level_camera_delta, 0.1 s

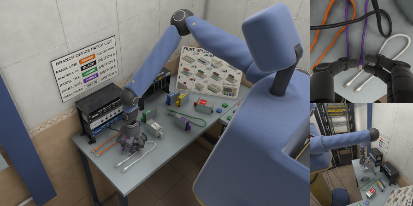R -125 1176 934, -5 100 -1, 99 5 -14, 13, tips 0 -18 158, 15 17 160, -15 17 160. Base. Camera 1205, 0 67 74, 100 -1 0

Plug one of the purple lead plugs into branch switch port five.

R500513499500500500498t500500500i500499500m500498499 B500500500
